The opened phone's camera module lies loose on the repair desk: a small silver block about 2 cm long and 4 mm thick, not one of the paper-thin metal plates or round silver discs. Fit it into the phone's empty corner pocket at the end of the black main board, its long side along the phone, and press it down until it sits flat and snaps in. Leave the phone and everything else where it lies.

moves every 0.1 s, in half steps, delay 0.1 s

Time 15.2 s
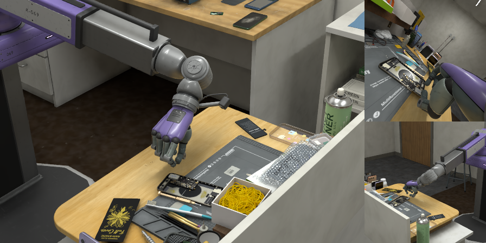C532 R485710536488597477455474415000t517534604i519561604m506536586r491532577l482533567e479664586

Rr500500501
Rr500500501l501499503
hold
Rl500500501
Rl500500501
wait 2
Rt504501501i499504502m500501501
Rt524512502i498522509m499507514r500501503l500501502
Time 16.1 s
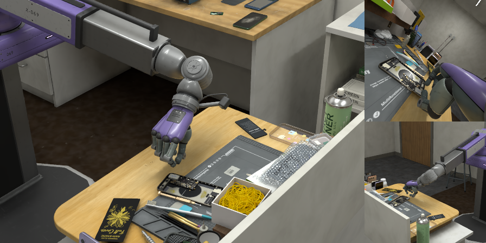C532 R485710536488597477455474415000t517534604i519561604m506536586r491532578l482532570e479664586

Rt541529496i500550506m497548536r497523531l497506514
Rt543545484i503565493m498587528r491571538l487536532
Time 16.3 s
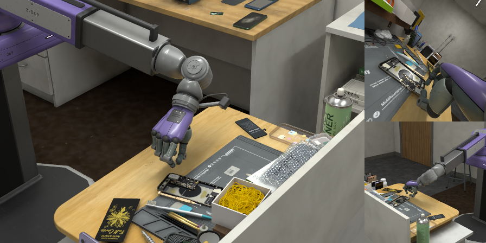C532 R485710536488597477455474415001t523536606i518567607m506537589r491532579l482532570e479664586

Rt525552472i508557481m499598501r492601513l480572521
Rt500546470i509533481l482579498
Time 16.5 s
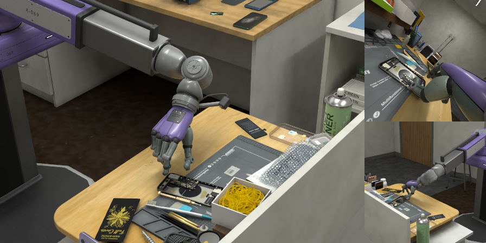C532 R485710536488597477455474415018t556557604i518606613m504575621r488552608l479539585e479664586

Rt487531479i506510491r499546479l488555482
Rt489514491i501497502m501507494r500514490
